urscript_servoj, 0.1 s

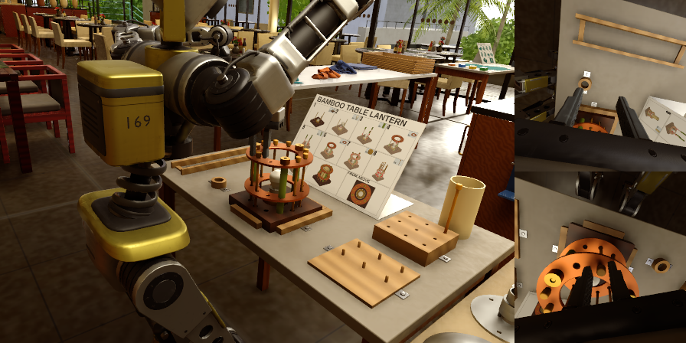R joints 130 2 -121 119 -63 51 65, 290 12 949, 4 0 -100, -52 85 -2, 24. L joints 109 75 -98 124 -80 95 -40, 346 300 1002, 1 0 -100, 100 1 1, 51. Torso joints 395. Base. Camera -325 -745 1297, 58 72 -38, 79 -61 7
servoj([2.2702, 0.0389, -2.1046, 2.0836, -1.1023, 0.8876, 1.1352]) # right
rq_move(198) # right
servoj([1.9065, 1.3057, -1.7159, 2.1628, -1.4015, 1.6650, -0.7014]) # left
rq_move(136) # left
set_torso([0.395])
set_base([0.000, 0.000, 0.0000])

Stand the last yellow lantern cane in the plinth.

servoj([2.2959, 0.1138, -2.0666, 2.0755, -1.0508, 0.9673, 1.0462]) # right
servoj([1.9066, 1.3044, -1.7159, 2.1623, -1.4014, 1.6652, -0.7006]) # left
set_base([0.000, 0.000, 0.0001])
